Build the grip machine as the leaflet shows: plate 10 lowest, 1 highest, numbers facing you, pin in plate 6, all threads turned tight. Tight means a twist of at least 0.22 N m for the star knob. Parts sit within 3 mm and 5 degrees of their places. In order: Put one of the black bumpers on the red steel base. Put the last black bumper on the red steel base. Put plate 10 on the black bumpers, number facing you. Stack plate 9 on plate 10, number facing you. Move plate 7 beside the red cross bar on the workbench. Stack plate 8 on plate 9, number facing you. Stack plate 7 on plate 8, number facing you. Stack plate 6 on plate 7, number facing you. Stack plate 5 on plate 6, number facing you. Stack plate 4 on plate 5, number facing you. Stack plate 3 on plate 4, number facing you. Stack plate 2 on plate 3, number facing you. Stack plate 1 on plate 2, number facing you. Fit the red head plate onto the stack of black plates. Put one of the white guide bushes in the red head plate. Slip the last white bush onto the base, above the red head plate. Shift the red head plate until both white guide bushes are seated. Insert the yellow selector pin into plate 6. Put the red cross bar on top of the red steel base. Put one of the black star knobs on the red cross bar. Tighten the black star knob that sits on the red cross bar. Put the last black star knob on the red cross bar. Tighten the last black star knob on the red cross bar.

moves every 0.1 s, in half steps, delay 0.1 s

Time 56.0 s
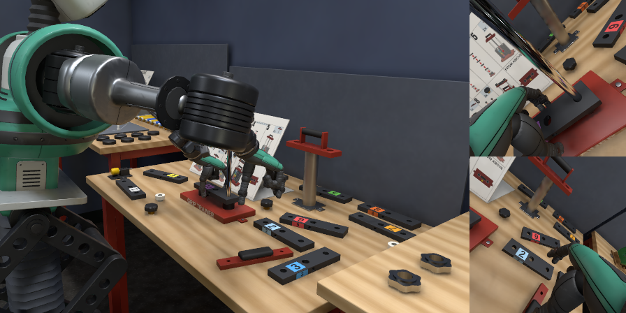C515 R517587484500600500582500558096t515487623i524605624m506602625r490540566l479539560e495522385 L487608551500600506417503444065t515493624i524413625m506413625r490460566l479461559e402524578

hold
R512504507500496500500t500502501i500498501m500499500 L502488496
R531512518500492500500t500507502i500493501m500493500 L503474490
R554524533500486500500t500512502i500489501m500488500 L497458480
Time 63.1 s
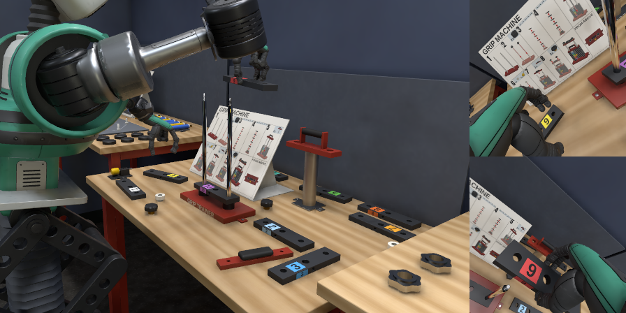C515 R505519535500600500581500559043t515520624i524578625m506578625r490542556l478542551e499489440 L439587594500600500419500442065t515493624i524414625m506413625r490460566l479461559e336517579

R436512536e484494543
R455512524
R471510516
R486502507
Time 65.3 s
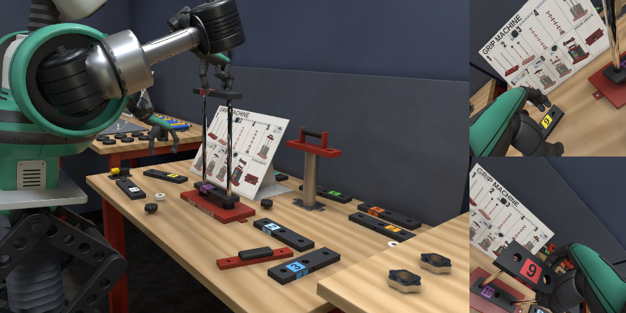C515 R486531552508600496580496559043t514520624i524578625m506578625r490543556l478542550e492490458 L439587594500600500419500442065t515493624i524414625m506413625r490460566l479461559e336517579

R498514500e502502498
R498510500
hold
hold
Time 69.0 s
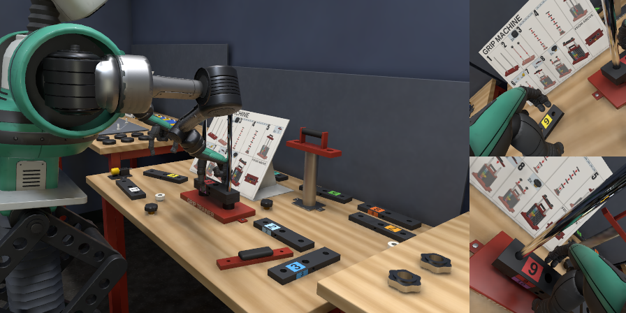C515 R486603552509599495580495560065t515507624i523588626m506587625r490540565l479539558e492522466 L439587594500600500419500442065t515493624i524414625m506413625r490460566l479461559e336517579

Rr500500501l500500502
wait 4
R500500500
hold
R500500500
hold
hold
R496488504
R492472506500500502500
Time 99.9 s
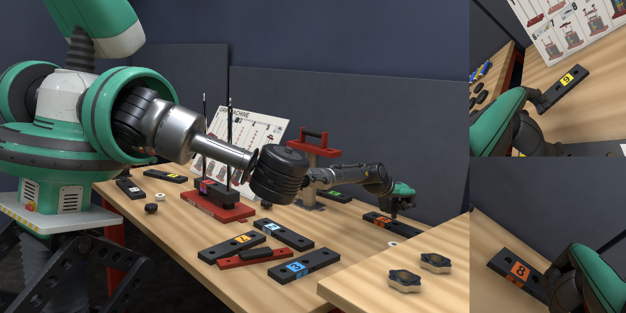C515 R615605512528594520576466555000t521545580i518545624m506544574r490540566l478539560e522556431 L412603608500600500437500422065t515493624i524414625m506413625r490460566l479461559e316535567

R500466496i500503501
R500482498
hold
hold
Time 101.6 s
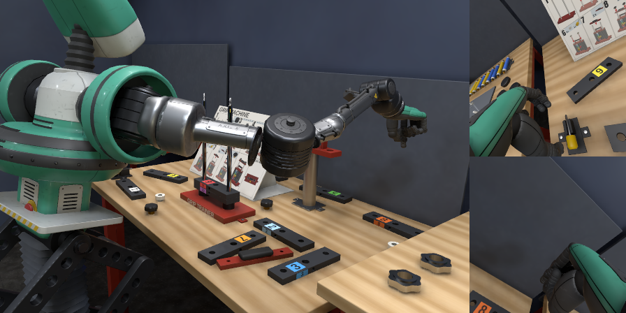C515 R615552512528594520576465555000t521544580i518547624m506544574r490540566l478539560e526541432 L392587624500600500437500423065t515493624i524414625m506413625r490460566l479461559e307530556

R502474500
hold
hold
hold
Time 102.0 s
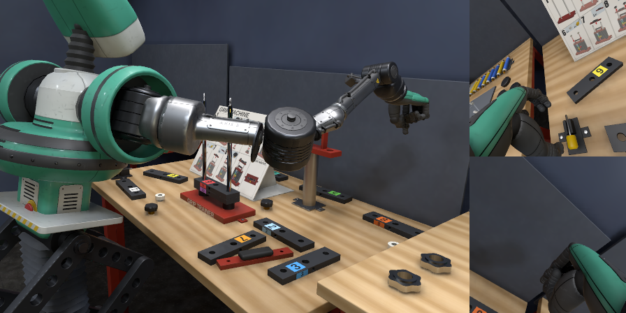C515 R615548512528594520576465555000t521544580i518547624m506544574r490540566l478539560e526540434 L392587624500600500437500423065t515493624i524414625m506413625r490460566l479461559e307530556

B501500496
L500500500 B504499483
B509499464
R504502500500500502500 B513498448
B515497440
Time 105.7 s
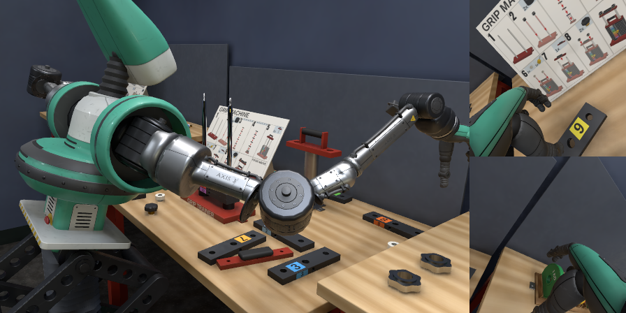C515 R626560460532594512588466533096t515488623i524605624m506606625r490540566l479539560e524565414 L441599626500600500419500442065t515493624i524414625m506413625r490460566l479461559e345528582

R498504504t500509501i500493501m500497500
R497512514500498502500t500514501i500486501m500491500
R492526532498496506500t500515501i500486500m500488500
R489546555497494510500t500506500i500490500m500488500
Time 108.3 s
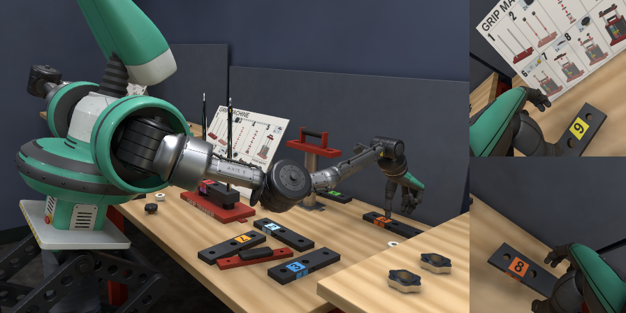C515 R616604511500600500584500554066t515506624i524587625m506588625r490540566l479539560e527570451 L441599626500600500419500442065t515493624i524414625m506413625r490460566l479461559e345528582

hold
R502506506500500502500
R505514512t500502500i500499500m500499500
R505526518t500506500i500495500m500495500
R505538520500498500500
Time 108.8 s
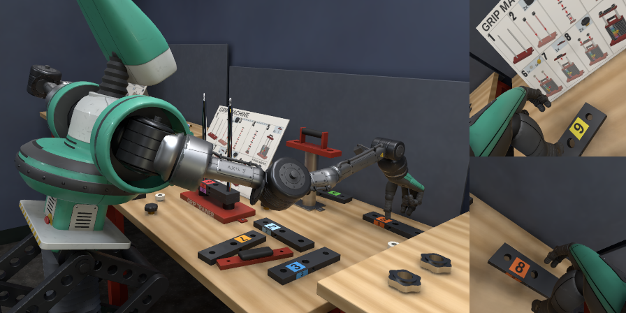C515 R617606513499600500584500554065t515507624i524586625m506587625r490540566l479539560e527569454 L441599626500600500419500442065t515493624i524414625m506413625r490460566l479461559e345528582

R503540518t500505500i500495500m500495500
R501534510t500504500i500495500m500495500
R500526504t500504500i500495500m500495500
R498518500t500504500i500499500m500499500
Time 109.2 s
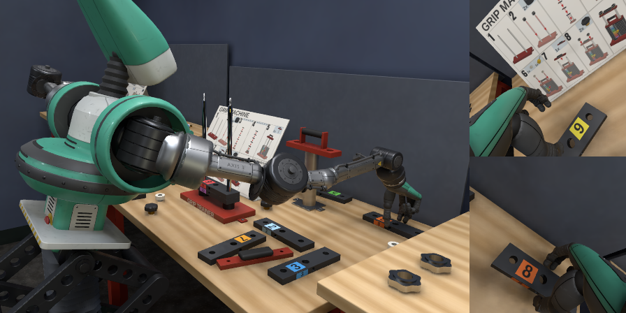C515 R618613516500600500584500555052t515513624i524581625m506581625r490540566l479539560e526568458 L441599626500600500419500442065t515493624i524414625m506413625r490460566l479461559e345528582

R498512500t500504500i499500500
Rt500504500i499500500m500501500
Rt500504500i500499500
Ri501500500
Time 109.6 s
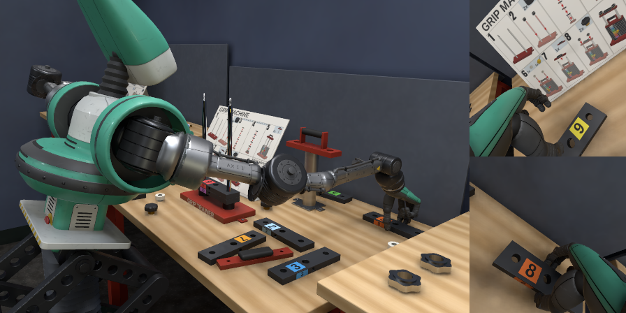C515 R618615516500600500584500555048t515519624i524581626m506582625r490540566l479539560e526569459 L441599626500600500419500442065t515493624i524414625m506413625r490460566l479461559e345528582

Rt500506499i500496499m500496499r500500499l500500499
Rt501519496i499489499m500489498r500500497l501500497
Rt503531491i498482498m500483496
Rt503533489i498482497m500483495r500500497l501501497
Rt503534489i499481497m500482496r500500497l501500497
Rm500482495r500500497l501500498
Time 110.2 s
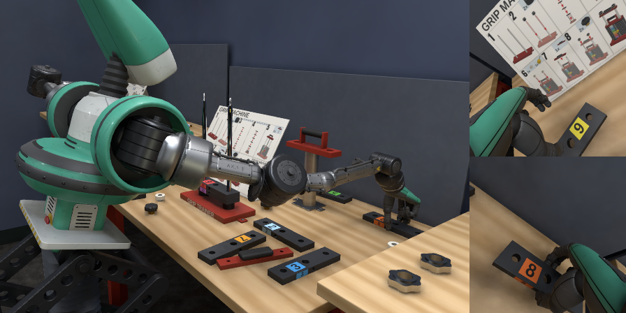C515 R618616516500600501584500555043t515521624i523579625m506579625r490540563l479540556e526569458 L441599626500600500419500442065t515493624i524414625m506413625r490460566l479461559e345528582

Rt504533489r500500497l500500498
Rm499482495r500501497l500500498
hold
Rr500501498l500501498
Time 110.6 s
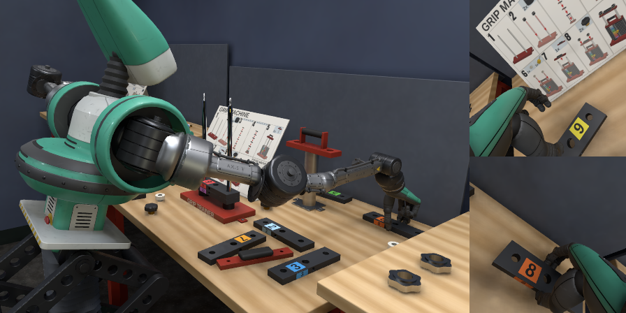C515 R618616516500600501584500555043t515521624i524579625m506579625r490540559l479539553e526569458 L441599626500600500419500442065t515493624i524414625m506413625r490460566l479461559e345528582

hold
R496498500
Rt504534488r499501499l500501499
hold
hold
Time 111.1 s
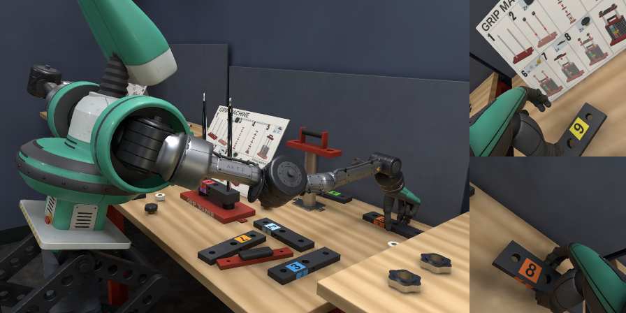C515 R618616516500600501584500555043t515521624i524579625m506579625r490542557l478541551e526570458 L441599626500600500419500442065t515493624i524414625m506413625r490460566l479461559e345528582

R498490500i498481496r500501499l500501499
R498482500
R498466500
R498446500
R492424498
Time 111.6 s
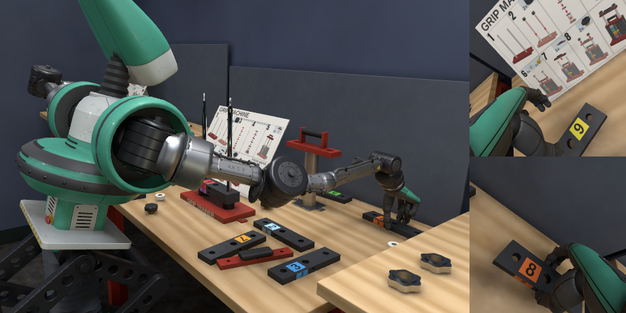C515 R618613516499600500584501555043t516521624i524579625m506579625r490542556l478542551e526569457 L441599626500600500419500442065t515493624i524414625m506413625r490460566l479461559e345528582

R484406497
R478396497
R472392496e509484473
R464388496e508480471
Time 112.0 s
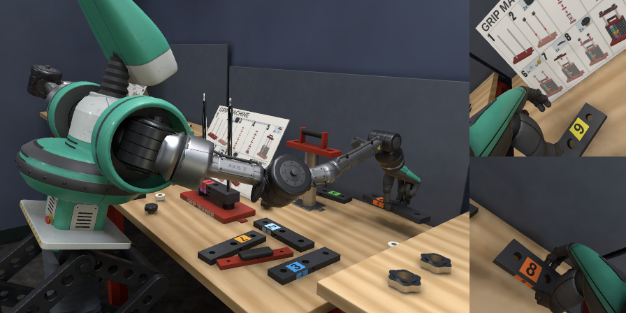C515 R614596515500600500584500555043t516521624i524579625m506579625r490542556l478542551e528567452 L441599626500600500419500442065t515493624i524414625m506413625r490460566l479461559e345528582

R458382494e509474477
R456378494
R456378494
R454380495
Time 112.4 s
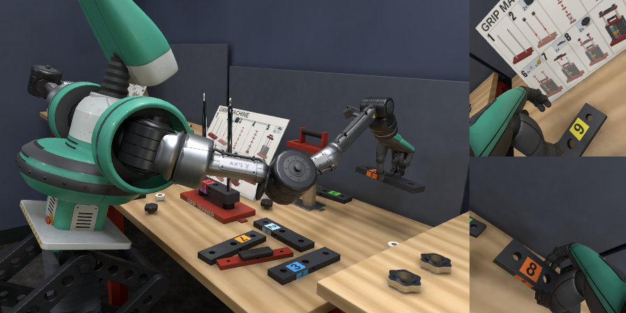C515 R605574514500600500583500555043t516521624i524579625m506579625r490542556l478542551e530562449 L441599626500600500419500442065t515493624i524414625m506413625r490460566l479461559e345528582

R452380497
R450382499
R448382501
R446384501
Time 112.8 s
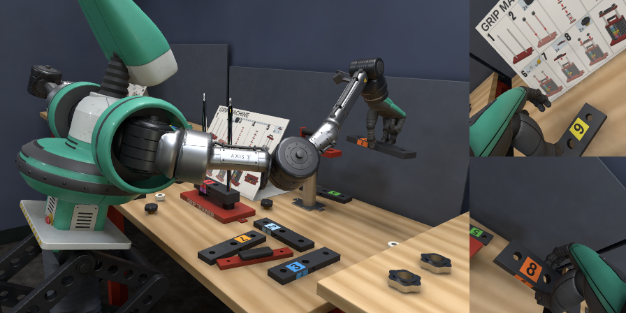C515 R596551513500600500583501555043t516521624i524579625m506579625r490542556l478542551e531553450 L441599626500600500419500442065t515493624i524414625m506413625r490460566l479461559e345528582

R444384501
R440388503
R436390505500498500500
R432394508e489434521
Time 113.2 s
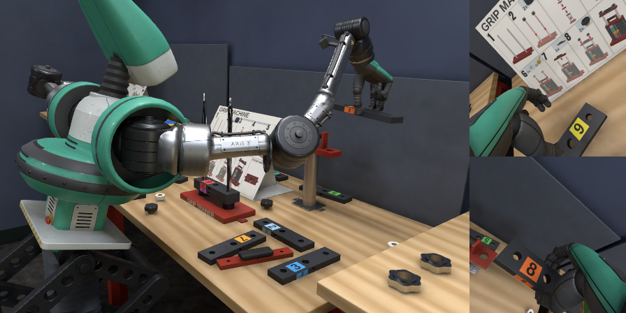C515 R584529514500600500583501555043t516521624i524579625m506579625r490542556l478542551e530542455 L441599626500600500419500442065t515493624i524414625m506413625r490460566l479461559e345528582

R430396510e487426515
R425400512e482422505
R421406512e480420499
R415412515502498500500e480426493 Le500498500
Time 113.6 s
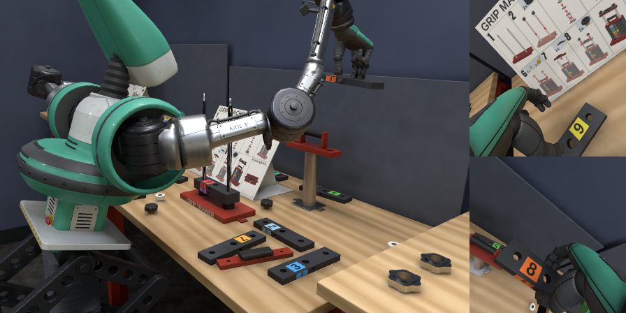C515 R569510516500600499583501556043t516521624i524579625m506579625r490542556l478542551e527527456 L441599626500600500419500442065t515493624i524414625m506413625r490460566l479461559e345528582

R409422519e472424494
R403430523e470424494
R399442526e468432496
R395454530e470446496
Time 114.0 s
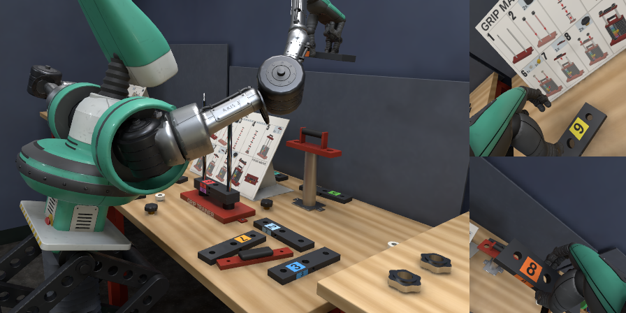C515 R550496521499600499582501557043t516522624i524579625m506579625r490542556l478542551e521512455 L441599626500600500419500442065t515493624i524414625m506413625r490460566l479461559e345528582

R394472532500498500500e472458500
R394488536e472460498
R394504538e474466493
R398520538502500500500e477470489
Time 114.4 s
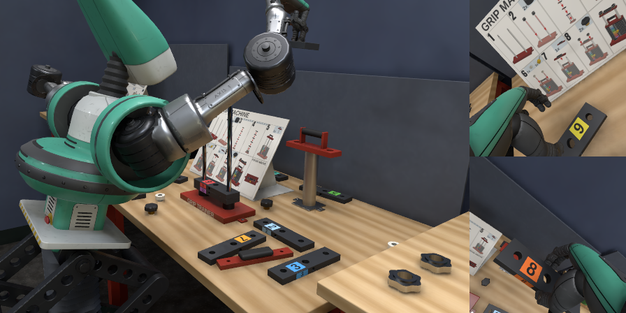C515 R528494528499600499582501557043t516522624i524579625m506579625r490542556l478542551e516504454 L441599626500600500419500442065t515493624i524414625m506413625r490460566l479461559e345528582

R400534538e477470487
R408548535500498500500e482476493
R414558533e492494506
R424566530e501506516
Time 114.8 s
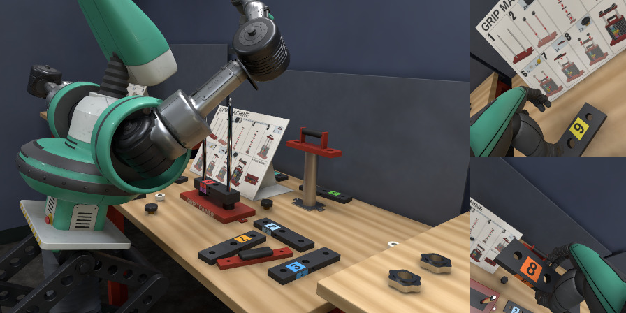C515 R508504536500600499582501558042t516522624i524579625m506579625r490542556l478542551e513500454 L441599626500600500419500442065t515493624i524414625m506413625r490460566l479461559e345528582

R433568528e503510520
R445560523e503510518
R457550516e503510516
R470534510502498500500e503508510
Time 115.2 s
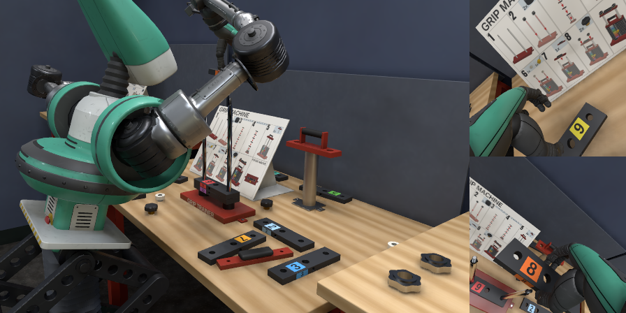C515 R495519541499600499582501558042t516522624i524579625m506579625r490542556l478542551e513502458 L441599626500600500419500442065t515493624i524414625m506413625r490460566l479461559e345528582

R482520505e502504506
R490506503e500502504
Re498498502
hold
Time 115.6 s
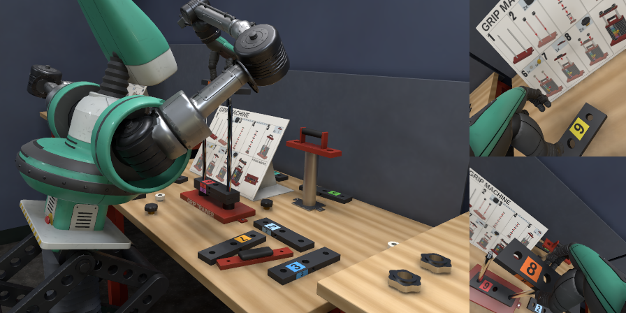C515 R492524543499600500581501558042t516522624i524579625m506579625r490542556l478542551e514503459 L441599626500600500419500442065t515493624i524414625m506413625r490460566l479461559e345528582

hold
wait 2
R500492498
hold
hold
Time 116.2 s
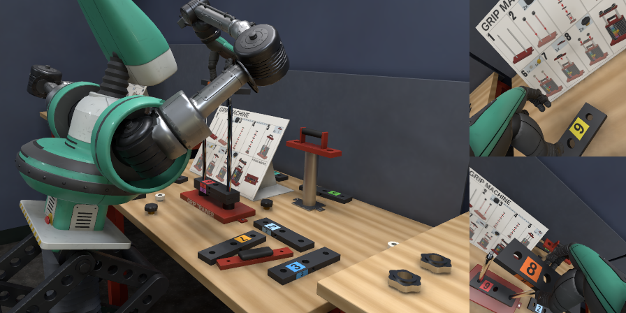C515 R492524543499600500581501559042t516522624i524579625m506579625r490542556l478542551e514503459 L441599626500600500419500442065t515493624i524414625m506413625r490460566l479461559e345528582

hold
R492494504500500498500
R487498513498498494500
R477504525498496492500
R472506534497496490500
R472510532497496490500
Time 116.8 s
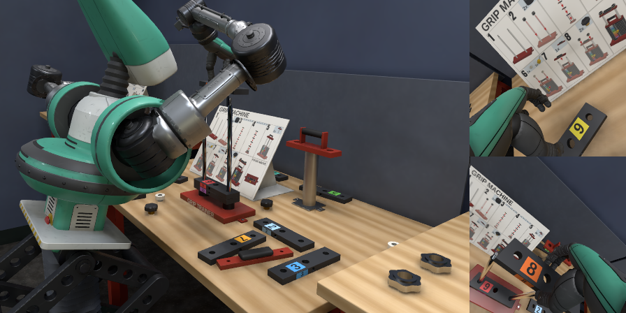C515 R489525547503600498580499560042t516522624i524579625m506579625r490542556l478542551e511502464 L441599626500600500419500442065t515493624i524414625m506413625r490460566l479461559e345528582

R477510521500496492500e479486515
R487514511e486484499
R496518500e494488492
R498520498e502498494
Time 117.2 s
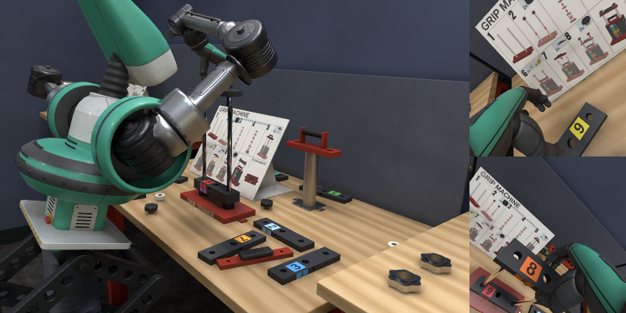C515 R486529551508600497579496562042t516522624i524579625m506579625r490542556l478542551e508499466 L441599626500600500419500442065t515493624i524414625m506413625r490460566l479461559e345528582

R498522498e506506498
R500516498500500498500e504506500
R500508498e502502500
R498500498t502533489r500501500
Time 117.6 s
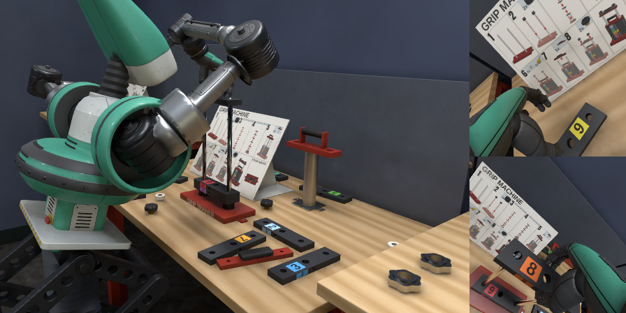C515 R486535551508600497579495562042t516522624i524579625m506579625r490542556l478542551e509501466 L441599626500600500419500442065t515493624i524414625m506413625r490460566l479461559e345528582

hold
hold
hold
R498504498
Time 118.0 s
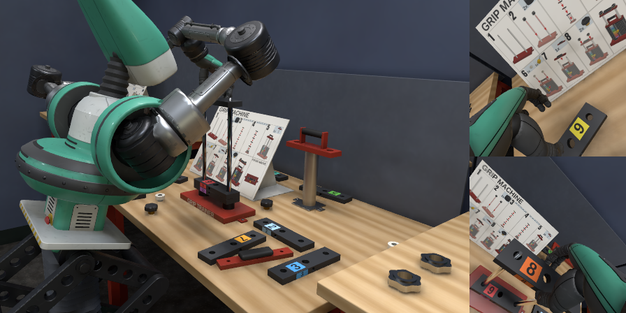C515 R486536551508600497579495562042t516522624i524579625m506579625r490543556l478542551e509501466 L441599626500600500419500442065t515493624i524414625m506413625r490460566l479461559e345528582

R498520498
R498544498
R498564498e514518503
R498578498e514522507
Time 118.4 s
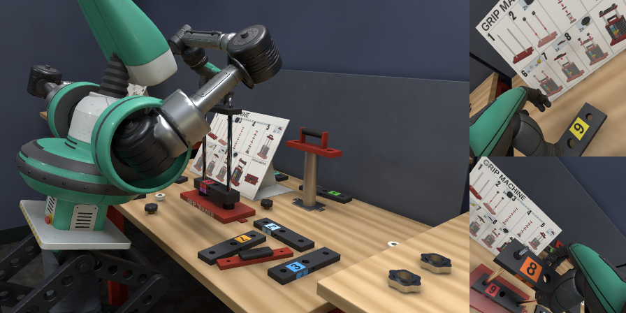C515 R486545551508600497579495562042t516522624i524579625m506579625r490543556l478542551e511504466 L441599626500600500419500442065t515493624i524414625m506413625r490460566l479461559e345528582

R498580498e515524509
R498582498e515526509
R496582498e515528511
R496584500e511526515
